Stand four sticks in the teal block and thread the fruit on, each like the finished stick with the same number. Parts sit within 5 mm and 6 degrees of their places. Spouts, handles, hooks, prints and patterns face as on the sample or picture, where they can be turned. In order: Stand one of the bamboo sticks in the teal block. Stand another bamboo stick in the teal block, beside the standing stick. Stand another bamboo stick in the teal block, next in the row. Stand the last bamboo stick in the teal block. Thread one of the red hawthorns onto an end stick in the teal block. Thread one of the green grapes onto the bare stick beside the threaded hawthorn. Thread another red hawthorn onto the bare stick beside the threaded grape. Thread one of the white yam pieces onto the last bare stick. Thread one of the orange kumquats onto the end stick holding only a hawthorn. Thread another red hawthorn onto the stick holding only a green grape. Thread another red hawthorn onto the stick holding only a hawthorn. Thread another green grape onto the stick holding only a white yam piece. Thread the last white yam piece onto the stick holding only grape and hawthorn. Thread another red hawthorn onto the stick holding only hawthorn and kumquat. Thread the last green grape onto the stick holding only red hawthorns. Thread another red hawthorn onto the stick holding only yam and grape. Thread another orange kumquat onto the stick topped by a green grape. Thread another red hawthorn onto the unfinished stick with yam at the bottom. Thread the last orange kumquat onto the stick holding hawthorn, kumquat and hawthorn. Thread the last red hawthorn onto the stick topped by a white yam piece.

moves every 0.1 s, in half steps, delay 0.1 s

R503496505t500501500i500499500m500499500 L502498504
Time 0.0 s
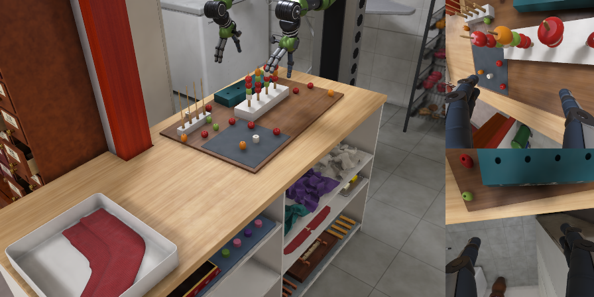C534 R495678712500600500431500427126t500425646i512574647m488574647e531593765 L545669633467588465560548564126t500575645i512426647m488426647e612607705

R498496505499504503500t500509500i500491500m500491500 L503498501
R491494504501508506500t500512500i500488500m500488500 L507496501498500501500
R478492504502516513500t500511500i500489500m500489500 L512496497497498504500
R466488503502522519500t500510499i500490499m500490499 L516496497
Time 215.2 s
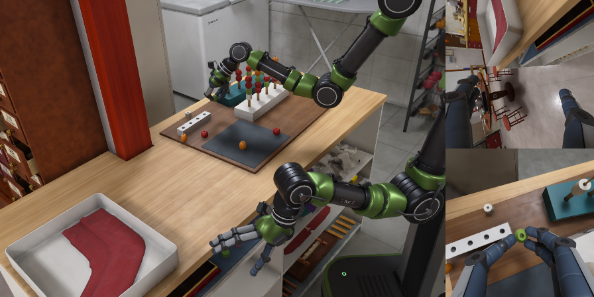C534 R480685623477588541582495557012t500486645i512517647m488513647e582664577 L495690415422560480558580515126t500575645i512426647m488426647e606673444

R543398576500518500500t500506498i500494498
R543396576500518500500
R540400573500516500500m500496498
R538406567500514500500
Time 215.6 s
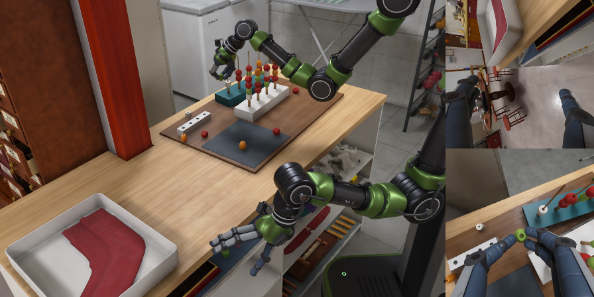C534 R487668637481588543588495548012t500486645i512517646m488513646e579660584 L495690415422560480558580515126t500575645i512426647m488426647e606673444

R530424555i500493498
R525442541500506500500
R516464524
Rm500497499
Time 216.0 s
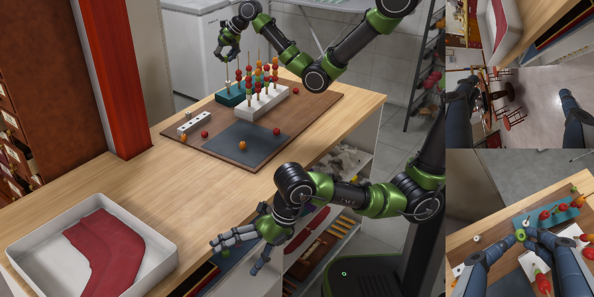C534 R492655647484588544590496542011t500486645i512517647m488513646e576656591 L495690416422560480558580515126t500575645i512426647m488426647e606673444

R504494501501502499500
hold
hold
R501498499
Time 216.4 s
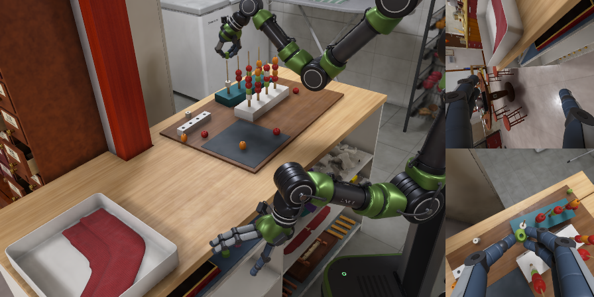C534 R493653648485588545591495541011t500486645i512516647m488513646e575655592 L495690415422560480558580515126t500575645i512426647m488426647e606673444

R501498504
R500498514
R500500528
R500504540
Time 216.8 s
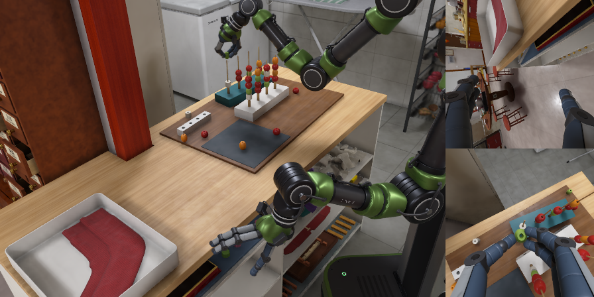C534 R493653650485588545591495541011t500486645i512516647m488513646e575654593 L495690415422560480558580515126t500575645i512426647m488426647e606673444

R499508544
R500510537
R500514525
R502514513
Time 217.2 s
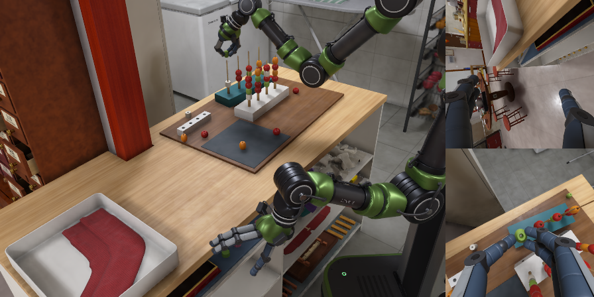C534 R493655656485588545591495541011t500486645i512516647m488513646e575653596 L495690416422560480558580515126t500575645i512426647m488426647e606673444

R503516503
R503516497i500492497
R503520497
R501524499
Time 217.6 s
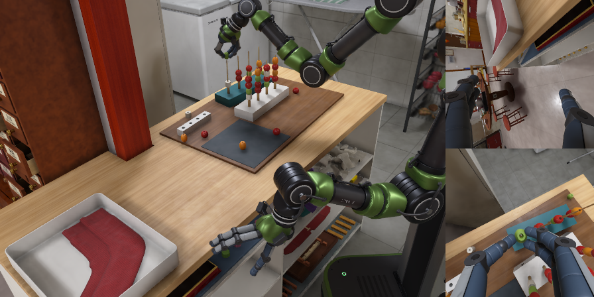C534 R493658658485588545591495541011t500486645i512516646m488513646e576654595 L495690415422560480558580515126t500575645i512426647m488426647e606673444

R501530499
R501536499
R501544499
R501554499
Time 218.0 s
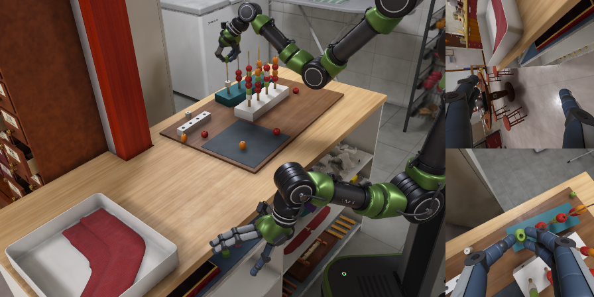C534 R493662658485588545591495541011t500486645i512516646m488513646e577655594 L495690415422560480558580515126t500575645i512426647m488426647e606673444

R503566497
R504576499
R504578499
R503570500
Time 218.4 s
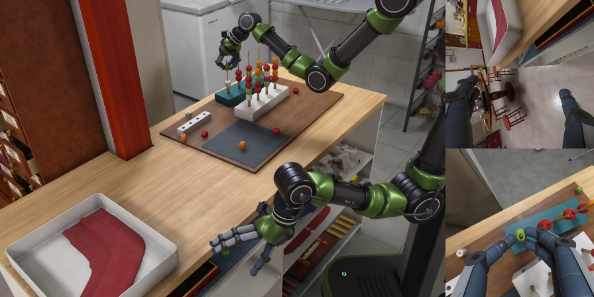C534 R493673657485588545591495541011t500486645i512516646m488513646e581658591 L495690415422560480558580515126t500575645i512426647m488426647e606673444

R501556499
R501542499
R501526499
hold
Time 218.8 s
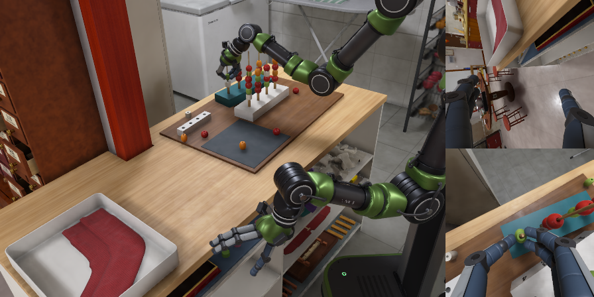C534 R493682657485588545591495541011t500486645i512516646m488513646e582660590 L495690415422560480558580515126t500575645i512426647m488426647e606673444

hold
hold
Rt500503499i500497499m500499500
R503500500t500499500i500500501m500499500
R503498500t500498500i500502500m500502500
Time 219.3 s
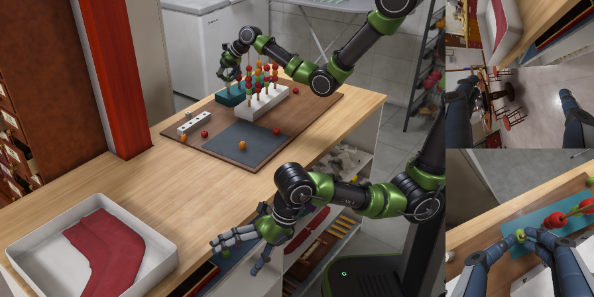C534 R493683657485588545591495541012t500485645i512516646m488513646e583660590 L495690415422560480558580515126t500575645i512426647m488426647e606673444

R503496497t500497500i500503500m500503500
R505486486t500496500i500504500m500505500
R505476469t500491500i500508500m500508500
R498468451500498500500t500487500i500511500m500512500
R482470438499496499500i500508500m500511500
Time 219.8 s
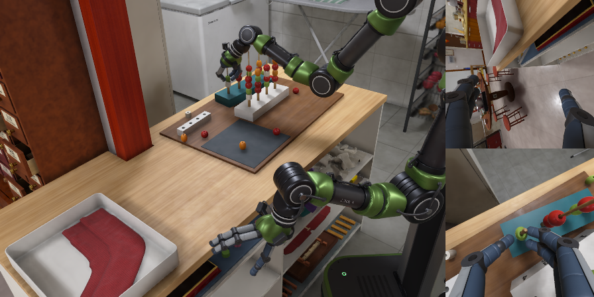C534 R493681655485588545591495541025t500479646i512522646m488519646e583661588 L495690416422560480558580515126t500575645i512426647m488426647e606673444

R451486430497496497500
R423506427496494496500
R399528429494492494500
R389542433493490493500
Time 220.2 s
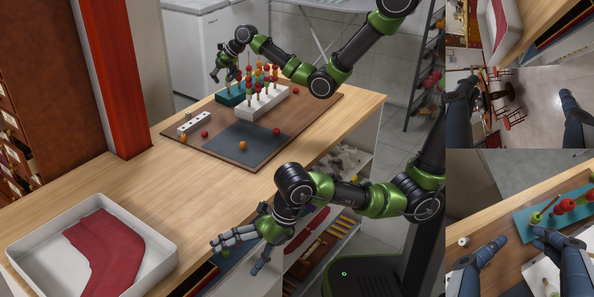C534 R484680643485589543590494544041t500470645i512528646m488528646e577658586 L495690415422560480558580515126t500575645i512426647m488426647e606673444

R385554443493490493500
R386562450494490494500
R389562453494490494500
R395558456494490497500
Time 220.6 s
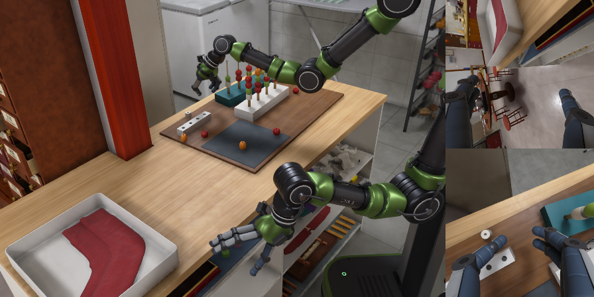C534 R467688635487591539587492548041t500470645i512528646m488528646e567652585 L495690415422560480558580515126t500575645i512426647m488426647e606673444

R415548461496492499500
R439538471497494500500
R466524483
hold
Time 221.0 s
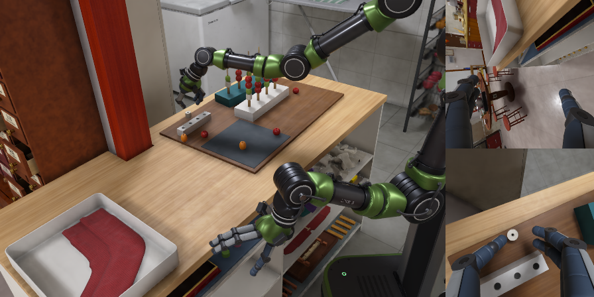C534 R451698628487592536585491552041t500470645i512528646m488528646e553638586 L495690415422560480558580515126t500575645i512426647m488426647e607673444

hold
hold
R503496500
hold
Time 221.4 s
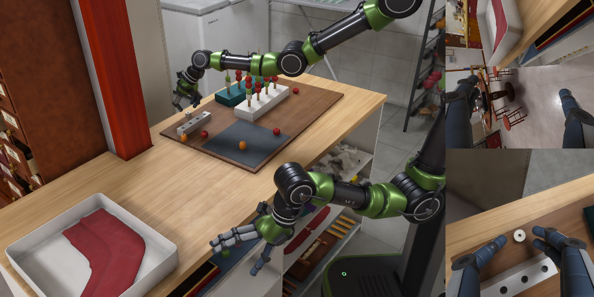C534 R449698628487592536584492553041t500470645i512528646m488528646e553637586 L495690415422560480558580515126t500575645i512426647m488426647e607673444

R503504500t500505500i500495500m500496500
R503516500
R503528500500502500500t500505500
R504538499t500502500i500499500m500500501
R504536499t500505499i500497500m500497500
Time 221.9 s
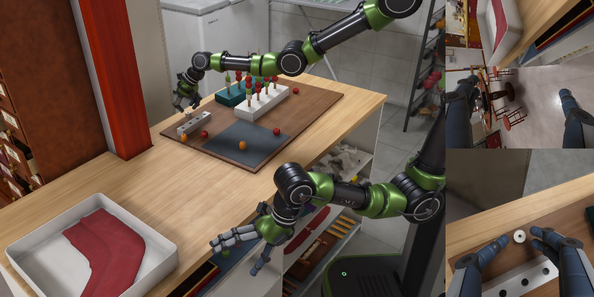C534 R449702628487592536585491552032t500475645i512524646m488525646e552636586 L495690415422560480558580515126t500575645i512426647m488426647e607673444

R504532499t500501500i500499500m500500501
R503520500500500500500t500504499i500497499m500497499
Rt500498500i500501500m500499500
Ri500501500
